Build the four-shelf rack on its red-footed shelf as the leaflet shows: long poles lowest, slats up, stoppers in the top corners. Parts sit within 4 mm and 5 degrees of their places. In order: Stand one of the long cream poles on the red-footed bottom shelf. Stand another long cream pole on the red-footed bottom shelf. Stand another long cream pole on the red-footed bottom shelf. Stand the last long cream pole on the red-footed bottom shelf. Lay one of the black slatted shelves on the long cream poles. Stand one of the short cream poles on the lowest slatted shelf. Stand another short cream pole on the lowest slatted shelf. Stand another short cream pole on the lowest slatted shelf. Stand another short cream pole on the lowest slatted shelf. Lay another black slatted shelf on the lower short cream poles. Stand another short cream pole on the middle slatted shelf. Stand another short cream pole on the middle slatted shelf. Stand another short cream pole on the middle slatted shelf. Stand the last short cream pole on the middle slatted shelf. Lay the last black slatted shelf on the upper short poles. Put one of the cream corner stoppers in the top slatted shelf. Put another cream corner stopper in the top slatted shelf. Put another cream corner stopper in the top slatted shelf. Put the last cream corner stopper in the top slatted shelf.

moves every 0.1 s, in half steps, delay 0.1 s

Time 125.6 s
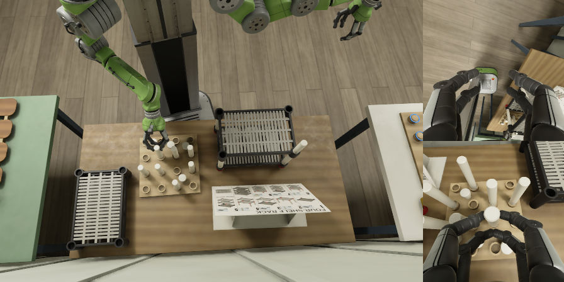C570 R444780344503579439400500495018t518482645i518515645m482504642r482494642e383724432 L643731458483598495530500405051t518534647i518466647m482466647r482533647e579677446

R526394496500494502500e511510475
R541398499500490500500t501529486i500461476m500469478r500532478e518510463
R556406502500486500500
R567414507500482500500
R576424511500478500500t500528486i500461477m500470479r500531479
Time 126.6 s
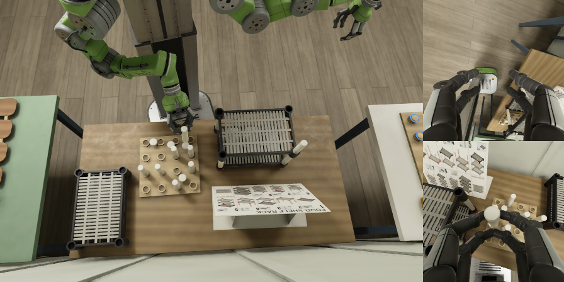C570 R478739349521579442406499465018t518482645i518516645m482504642r482494643e400726411 L643731458483598495530500405051t518534647i518466647m482466647r482533647e579677446

R598466527502470498500
R599472529500468498500
R601478528500468498500
R601482530500468498500
R601484530502468498500
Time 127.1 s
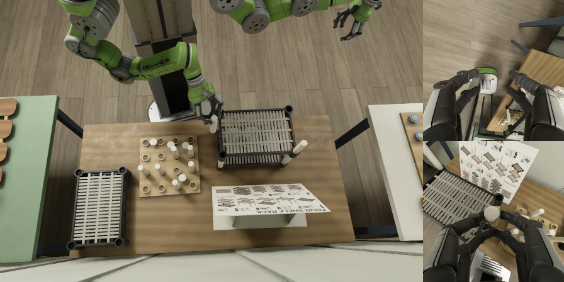C570 R505731357535579450419499441018t519482645i518516645m482504642r482494643e418725404 L643731458483598495530500405051t518534647i518466647m482466647r482533647e578677446

R601488530502468498500
R603492530502468498500
R604494532500468498500
R602496532500468498500
R602500532502470498500
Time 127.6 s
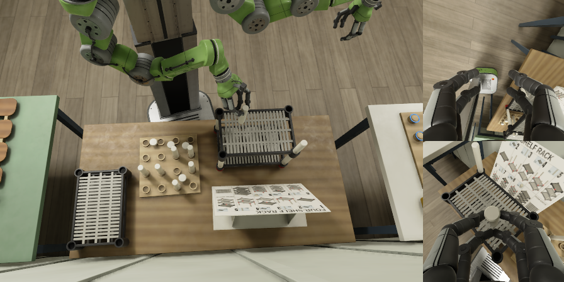C570 R533729365548579462439499421018t519482645i518516645m482504642r482494643e437722401 L643731458483598495530500405051t518534647i518466647m482466647r482533647e578677446

R602502532502472498500
R604504534499474496500
R602506534499476496500
R600510535502478498500
R600512535502480498500
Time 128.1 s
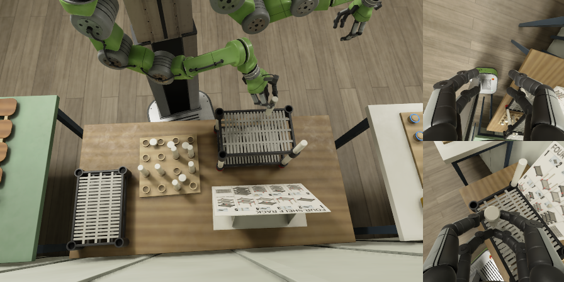C570 R561730374555579474458499409018t519482645i518516645m482504642r482494643e456716399 L643731458483598495530500405051t518534647i518466647m482466647r482533647e578677445

R593514532502484498500i501464480
R582514529501488496500
R559516524501492496500
R529518512i501464480
R509516504i501464480m500473482r500528482
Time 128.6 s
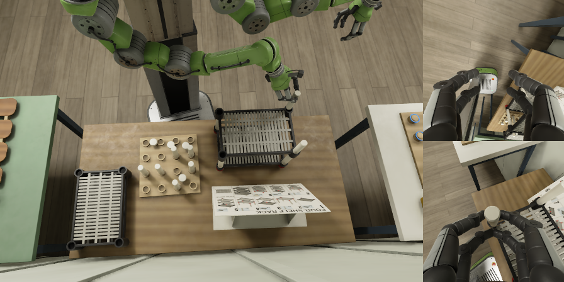C570 R582734382558579481469500405018t519482645i518516645m482504642r482494643e472708400 L644731458483598495530500405051t518534647i518466647m482466647r482533647e578677445

Rt499525488i501464480
Ri502464480
Ri502464480
Ri502464480
R498502500i502464480
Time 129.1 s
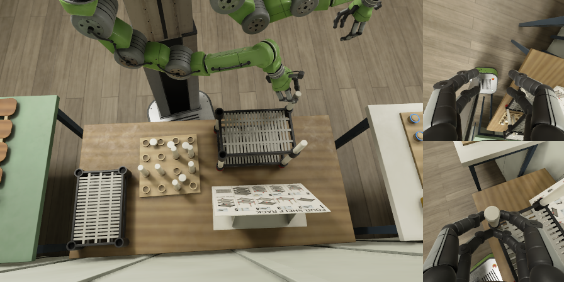C570 R583736382558579481469500405018t518482645i518516645m482504642r482494643e472709400 L643731458483598495530500405051t518534647i518466647m482466647r482533647e578677445

R498508500i502464480
R498516500i502465480
R498524498i501465480
R498528498i501465480
R496528499i501464480
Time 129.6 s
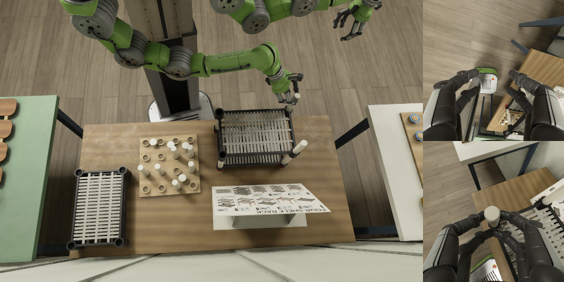C570 R583741381558579481469500405018t518482645i518516645m482504642r482494643e471710400 L643731458483598495530500405051t518534647i518466647m482466647r482533647e578677445

R496518499i501464480
R496508499i501464480
Ri501464480
Ri501464480
Ri501464480
Rt500513495i501481492m500485492r500515492
R498502500498498500500t499500500i500499500m500499500r500501500
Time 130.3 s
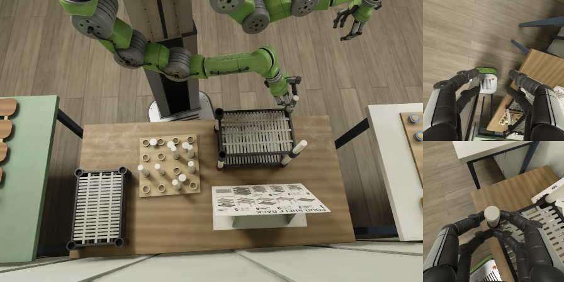C570 R583743381559579481469500405018t518482645i518516645m482504642r482494643e471711400 L643731458483598495530500405051t518534647i518466647m482466647r482533647e578677445

Rt500499500i500501500m500501500r500499500
Rt500499500i500501500m500501500r500499500
Rt500499500i500501500m500501500r500499500
Rt500498500i500502500m500502500r500498500
R498484500t500490500i500509500m500515501r500486501
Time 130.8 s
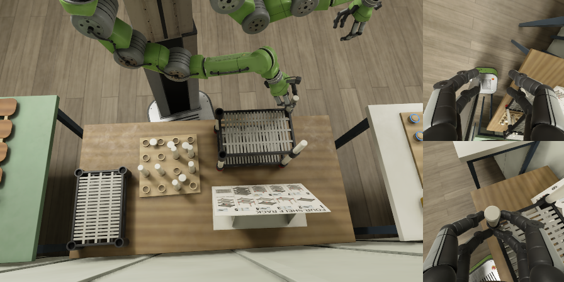C570 R583743381559579481470500405023t518479646i518518646m482506643r482491644e471712400 L643731458483598495530500405051t518534647i518466647m482466647r482533647e578677445

R496464501500502500500t501484500i500515500m500524502r500478502
R496452501t501483501i500516501m500526503r500476503
R492458502t500491501m500519502r500482502
R474472496t500498501m500511501
R447490485i500503500
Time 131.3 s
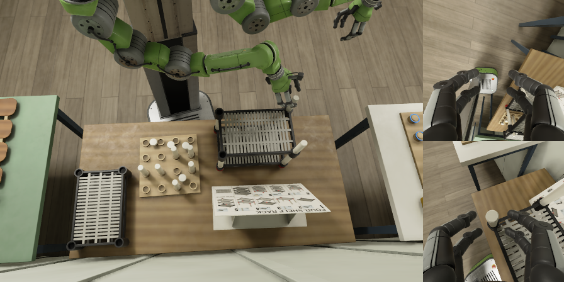C570 R582736381559579480469500405056t519462647i518534647m482532646r482468647e472709400 L643731458483598495530500405051t518534647i518466647m482466647r482533647e578677445

R419506477500504500500t500501500r500498500
R400512473500510500500
R389516472500516500500t500505500i500495500m500495500r500505500
R387520472500520500500
R387524472498524502500t500505500r500505500
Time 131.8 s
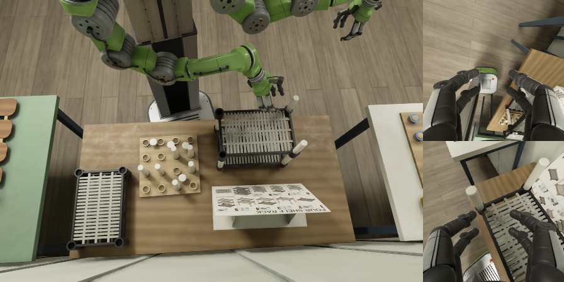C570 R562737375558578477463500407057t518464647i518536647m482536646r482464647e455719399 L643731458483598495530500405051t518534647i518466647m482466647r482533647e578676445

R389524474498526502500t500506500i500495500m500495500r500505500
R389526472498528502500t500505499i500494499m500494499r500506499
R389528472500530500500t500514496i500480495m500481495r500520495
R389530472500532500500t500502499i500497499m500498499r500503499
R391532471498532502500t500498501i500502501m500503501r500497501
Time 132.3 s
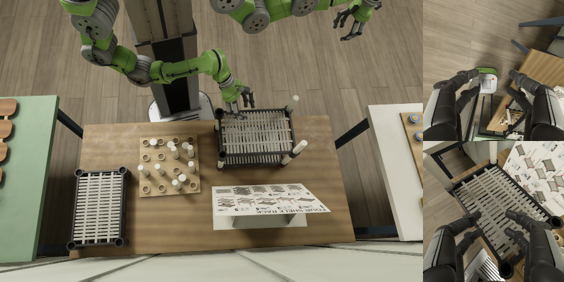C570 R531744367551578463441500419029t518477645i518521645m482521644r482479645e427728403 L643731458483598495530500405051t518534647i518466647m482466647r482533647e578676446

R391534469498532502500
R391534469500532502500
R392536469500532502500
R392540469500532502500i500501500
R392542469500530502500
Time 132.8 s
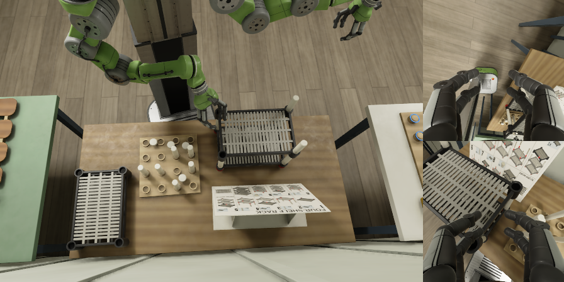C570 R505751360540579452423500436039t518472647i518527647m482528646r482472647e410729406 L643731458483598495530500405051t518534647i518466647m482466647r482533647e579677446

R394544469498526502500
R397546470498524500500
R399550470500522500500
R401556469500516502500
R405560468498510502500 L498498500
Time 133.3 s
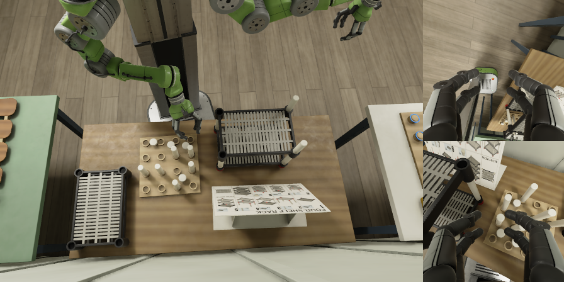C570 R476764351527579445410500456040t518472647i518528647m482528646r482472647e388727418 L643731458483598495530500405051t518534647i518466647m482466647r482533647e579677446

R420558473498506500500
R442550480
R465536490
R485516495
R495504497500500500500
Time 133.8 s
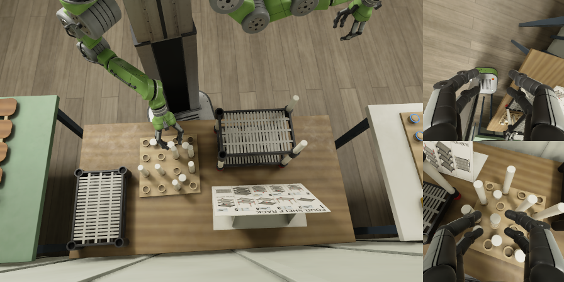C570 R461776346524579444409499460040t518472647i518528647m482528646r482472647e385725429 L643731458483598495530500405051t518534647i518466647m482466647r482533647e579677446

hold
hold
R498510498t500501500i500499500m500499500r500501500
R498524498t500508498i500489497m500489498r500511497
R498540498t500503500i500498500m500498500r500502500
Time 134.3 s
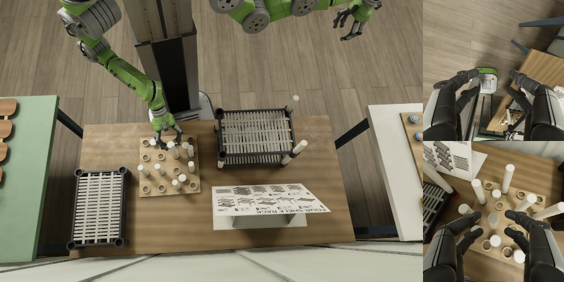C570 R460778346524579444409499460039t518472647i518528647m482528646r482473647e385725429 L643731458483598495530500405051t518534647i518466647m482466647r482533647e579677446

R498550498t500505499i500493499m500493499r500507499
R498542500t500513496i500482494m500482494r500518494
R498530500t500500501i500501501m500501501r500499501
R498516500
R496514501502500500500i500505503m500505504r500495504
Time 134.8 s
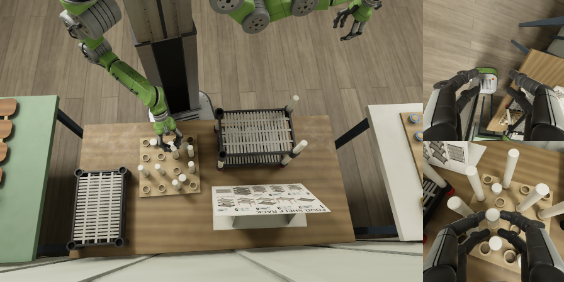C570 R460788345524579444409499460023t518480646i518519645m482516644r482485644e386727429 L643731458483598495530500405051t518534647i518466647m482466647r482533647e579677446

Ri500502501m500498501r500502501
hold
Rm500494500r500505500
Rt500514495i500482493m500484493r500516493
Rt500503500i500497500m500498500r500502500
